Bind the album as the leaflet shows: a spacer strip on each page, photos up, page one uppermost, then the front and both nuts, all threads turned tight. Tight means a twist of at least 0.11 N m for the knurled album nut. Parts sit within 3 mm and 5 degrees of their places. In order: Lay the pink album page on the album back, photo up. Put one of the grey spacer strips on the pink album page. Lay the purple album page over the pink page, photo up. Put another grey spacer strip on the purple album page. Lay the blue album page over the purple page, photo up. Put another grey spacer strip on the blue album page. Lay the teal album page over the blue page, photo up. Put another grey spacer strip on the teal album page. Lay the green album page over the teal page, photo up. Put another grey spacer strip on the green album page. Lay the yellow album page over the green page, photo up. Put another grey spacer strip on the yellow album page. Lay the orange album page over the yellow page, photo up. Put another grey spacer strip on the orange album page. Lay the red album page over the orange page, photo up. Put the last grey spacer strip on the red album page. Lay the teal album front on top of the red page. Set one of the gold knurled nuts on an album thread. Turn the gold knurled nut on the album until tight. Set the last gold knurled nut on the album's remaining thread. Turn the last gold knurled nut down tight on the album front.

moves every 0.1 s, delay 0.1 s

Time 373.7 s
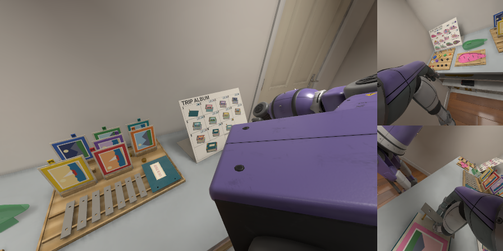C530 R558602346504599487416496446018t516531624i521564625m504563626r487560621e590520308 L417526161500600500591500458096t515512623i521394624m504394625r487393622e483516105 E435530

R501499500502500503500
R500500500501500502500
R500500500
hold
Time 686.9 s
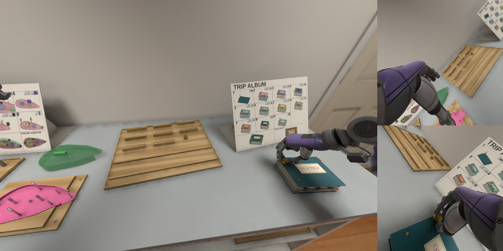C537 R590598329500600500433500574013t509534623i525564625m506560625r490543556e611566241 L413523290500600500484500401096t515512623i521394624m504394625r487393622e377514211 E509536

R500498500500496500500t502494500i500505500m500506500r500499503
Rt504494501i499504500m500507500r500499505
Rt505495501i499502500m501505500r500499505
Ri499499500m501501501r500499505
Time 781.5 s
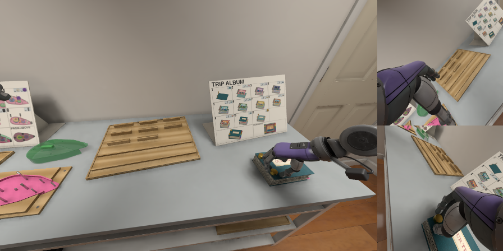C536 R573598317500600500422500563024t514528624i524567625m506567625r490540561e620546235 L413523290500600500484500401096t515512623i521394624m504394625r487393622e376514211 E509536

R500501501500459500500t501504500i500498500m500499500r500500502
R500500501500463500500t501510498i499496499m500496499r500500499
R500500500500478500500t502516496i499493498m500493498r500500497e491500520
Rt502521492i498489497m500490496r500500497
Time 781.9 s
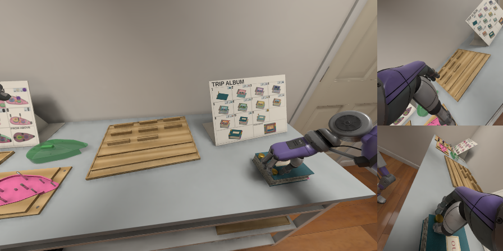C537 R573598317500600500401500514018t515532624i524565625m506565625r490540565e614550247 L413523290500600500484500401096t515512623i521394624m504394625r487393622e376514211 E509536

R500500500500499499500t502520492i499490497m500491496r500500497
Rt502520492i498489497m500489496r500500497
Rr500500497
Rr500501497
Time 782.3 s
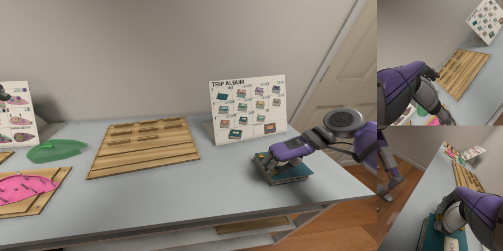C536 R573599318500600500400500507013t516535623i524563625m506564624r490540561e614549249 L413523290500600500484500401096t515512623i521394624m504394625r487393622e376515211 E509536

R500499500r500501497
hold
hold
Rr500501499
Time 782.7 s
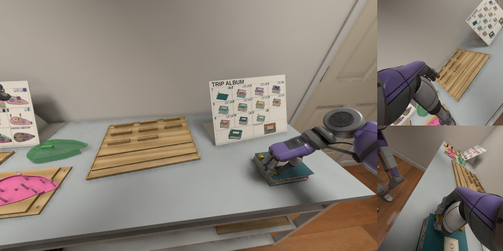C537 R573599318500600500400500507013t516535623i523562625m506563625r490541557e614549249 L413523290500600500484500401096t515512623i521394624m504394625r487393622e376514211 E509536

R500500500
R500502500
R500504500
R500506500500501500500
hold
R500505500499502500500t501519493r500501499
R500505500499507500500
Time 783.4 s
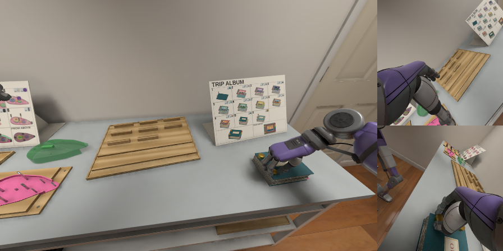C536 R573599318500600500400500508013t516535623i523562625m506563625r490542557e614550249 L413523290500600500484500401096t515512623i521394624m504394625r487393622e376515212 E509536

R500504500500513500500
R501504499500517500500
R501504499500519500500
R501504500500520500500
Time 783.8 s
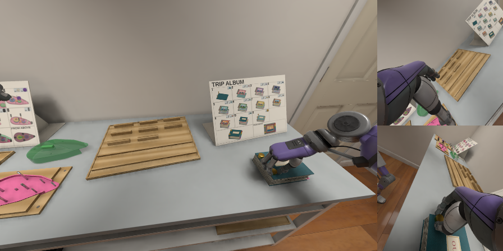C536 R573599318500600500403500524013t513535623i523562625m506564625r490543556e616549245 L413523290500600500484500401096t515512623i521394624m504394625r487393622e376515212 E509536

R501504500500520500500
R501504500500519500500t507520493i499491497
R502504500500520500500
R502504500499520500500t509520493m499488495
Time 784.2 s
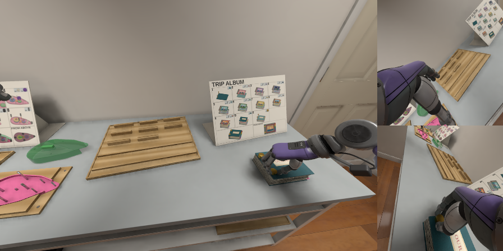C536 R573599317500600500413500550013t510535623i524561625m507564625r490543556e618548238 L413523290500600500484500401096t515512623i521394624m504394625r487393622e377515212 E509536

R502504500499520500500
R502505500500519500500t510520492
R502504500500519500500
R501504499499516500500
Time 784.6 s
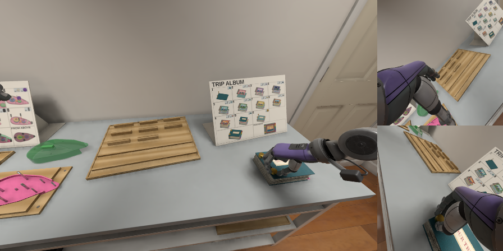C536 R573599318500600500430500572012t511535623i524560624m507565625r490543556e620547234 L413523290500600500484500401096t515512623i521394624m504394625r487393622e377515211 E509536

Rt510520493m499486495
hold
hold
R501502500500496500500t503510497i499497499m499493498
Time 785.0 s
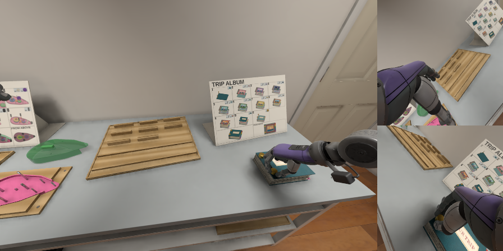C536 R573599317500600500441500581012t515536623i524559624m507565625r490543556e621546232 L413523290500600500484500401096t515512623i521394624m504394625r487393622e377515211 E509536

R502503500500490500500t500499500i500499500m500499500
R502502500499488500500i500501500m500501500
R502501500499487499500t499498500i500501500m500502500
R502499500500490499500t499498500i500502500m500502500
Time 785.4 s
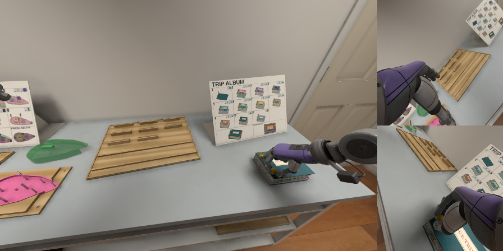C536 R573599317500600500431500573014t516534624i525561625m507566625r490543556e620547234 L413523290500600500484500401096t515512623i521394624m504394625r487393622e376515211 E509536

R501498500500493500500t499497500i500502500m500503500
R500498500500496500500m500503500
Ri499501499
Rm500499500
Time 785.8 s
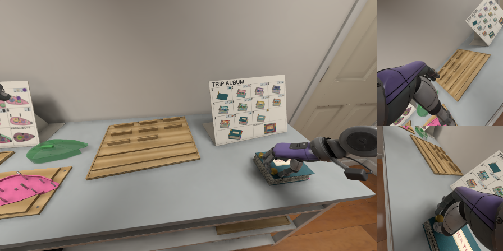C536 R573598317500600500423500564020t515532624i525564625m507569625r490543556e619547235 L413523290500600500484500401096t515512623i521394624m504394625r487393622e376514211 E509536

Rm500497500
R500500501500497500500i500499500m500496500
R501501502500484501500
R502502503500471501500t500498501i500501501r500497511
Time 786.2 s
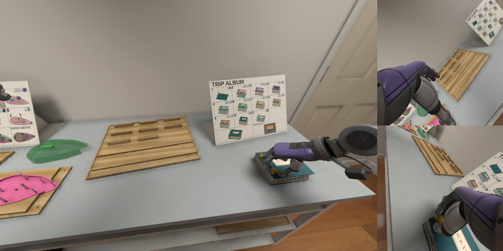C536 R573598318500600500420500560020t515531623i524564624m507567625r490543556e619547236 L413523290500600500484500401096t515512623i521394624m504394625r487393622e376515211 E509536

R501502502499467500500t500500501i499502501r500497510
R501500502500469500500t501506499i499499500m500497499r500498506
R500500501500481500500t501515495i499493498m499493497r500501498
Rt502522492i499489497m499489496r500500497
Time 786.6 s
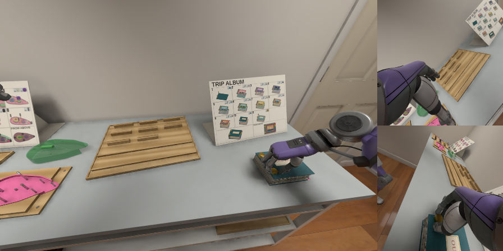C537 R574599318499600500402499520017t516533624i523565625m506565625r490540564e615550245 L413523290500600500484500401096t515512623i521394624m504394625r487393622e376514211 E509536

Rr500500497
Ri498490497r500500497
Rt502519493m500490497
Ri498490497r500501497
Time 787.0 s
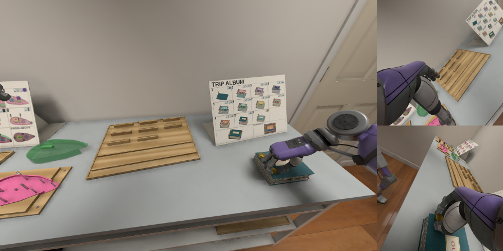C537 R574599318499600500402500518013t515535623i523563625m506563624r490541560e614551246 L413523290500600500484500401096t515512623i521394624m504394625r487393622e376514211 E509536

Rt502520492r500501497
hold
hold
R500501500r500501499
R500503499
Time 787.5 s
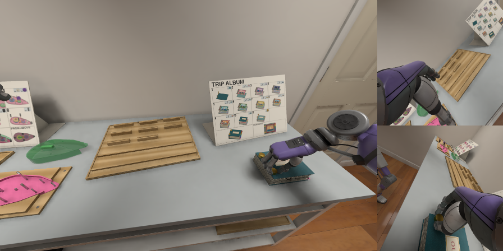C537 R574599318499600500402500518013t515535623i523563625m506563625r490542557e614551246 L413523290500600500484500401096t515512623i521394624m504394625r487393622e376514211 E509536

R500505499
R500506500500501500500
R500506500500502500500
R500505499500503499500
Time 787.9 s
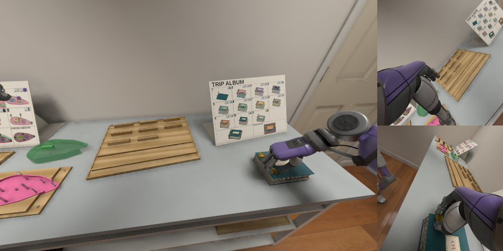C536 R574599319499600500402499519013t515535623i523563625m506563625r490543556e614551246 L413523290500600500484500401096t515512623i521394624m504394625r487393622e376515212 E509536

R500504499499508499500
R500504499499514500500
R500504500500517500500
R500504500500518500500
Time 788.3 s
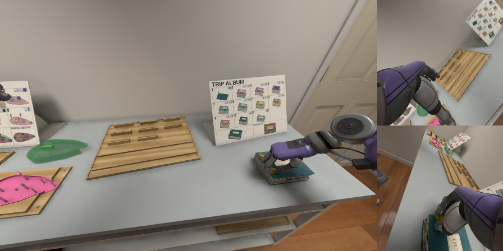C536 R574599318500600500406500533013t513535623i523563625m506563625r490543556e616551244 L413523290500600500484500401096t515512623i521394624m504394625r487393622e376515211 E509536

R501504500499517500500t506519493m500489495
R501504500499517500500
R501504500500518500500
R501504500500518500500t509520493
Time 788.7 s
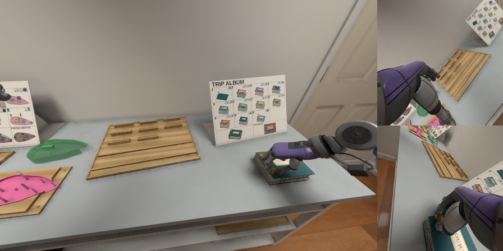C536 R574599318500600500417500555013t511535623i524563625m507563624r490543556e618550238 L413523290500600500484500401096t515512623i521394624m504394625r487393622e377515211 E509536

R501504499500518500500
R501504499499518500500
R501504499499518500500t511519493i498490497
R501504499500516500500
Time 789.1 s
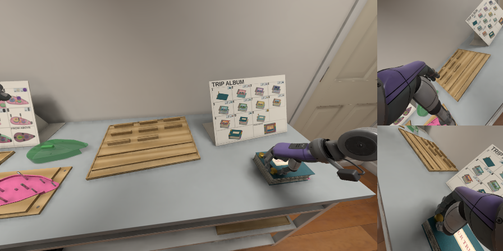C536 R574599318500600500434500575012t510536623i524563625m507563624r490543556e620548234 L413523290500600500484500401096t515512623i521394624m504394625r487393622e376515211 E509536

R501504499500510500500t513519493
hold
Rt515519493i497489496
hold
R500500500500499500500t512514495i498492497m499492497
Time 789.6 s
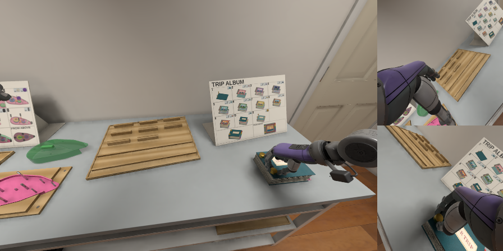C536 R574599318500600500442500582011t509537622i524563625m506563624r490543556e620548232 L413523290500600500484500401096t515512623i521394624m504394625r487393622e376515211 E509536

R500502500500496500500t504505499i499497499m500497499
R500503500500491500500t499500500i500501500m500501500
R500502499500488500500t497499500m501503500
R500501499500488500500t498498500i500501500m500503500
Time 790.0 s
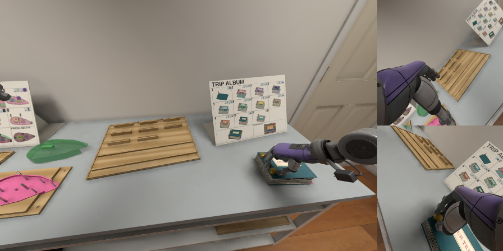C536 R574599318500600500435500576013t511536623i525565625m506563624r490543556e620548233 L413523290500600500484500401096t515512623i521394624m504394625r487393622e376515211 E509536

R500500500499490500500t498497500i500501500m500503500
R500499500500492500500t498497500i500502500m500502500
R500498500t499497500
R500499500500499500500t502495500r500499503
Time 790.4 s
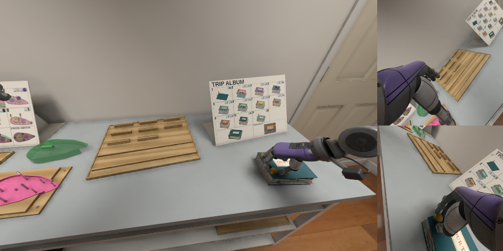C537 R574599318500600500425500566019t509533623i525567625m506567624r490543556e619549235 L413523290500600500484500401096t515512623i521394624m504394625r487393622e376515211 E509536

Rt504495501i499500500r500498506
Rt504496501m500500501r500498507
R500500500500498500500t504498501i499499500r500499507
R500500500500487500500t503503500i499498500m500499500r500500504
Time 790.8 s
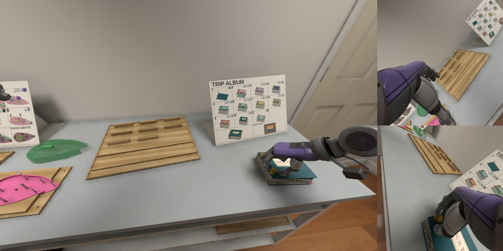C537 R574598318500600500425500566025t513528624i524567625m506567625r490540563e619549235 L413523290500600500484500401096t515512623i521394624m504394625r487393622e376515211 E509536

R500501500499475500500t502501501i500498500m500498500r500500502
R500501500499472500500t501502500
R500500500500475500500t501508498i500496499m500495499r500500498
R500499500500484500500t501515495i499493498m500492497r500500497
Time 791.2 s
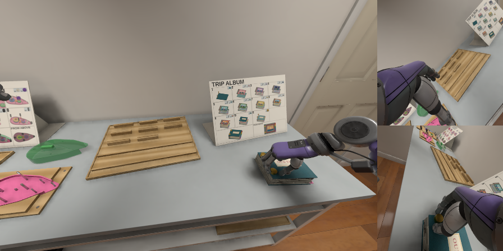C537 R574599318500600500407500537022t515529624i524566625m506566625r490540566e617551241 L413523290500600500484500401096t515512623i521394624m504394625r487393622e376514211 E509536

Rt502519493i498490497m499490496r500500497
Rr500500497
Rt501518494i499489497m500490496r500500497
Rm500490496r500500497
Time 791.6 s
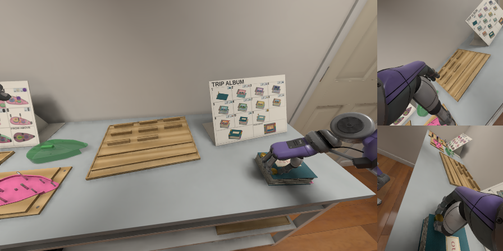C537 R574599318500600499404500528014t516535622i523564625m505563625r490541562e615552244 L413523290500600500484500401096t515512623i521394624m504394625r487393622e376514211 E509536

Rr500501497
Rt502518493m500490496r500501497
hold
hold
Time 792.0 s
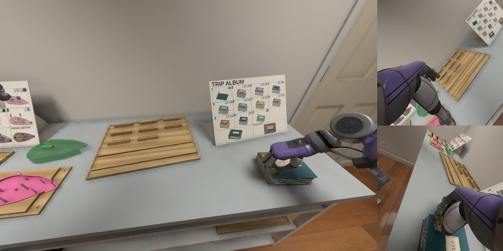C537 R574599318500600499404500528013t515535623i524563625m506563625r490541558e615552244 L413523290500600500484500401096t515512623i521394624m504394625r487393622e376514211 E509536

Rr500501498
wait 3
R500500500
R499502500
R499504500
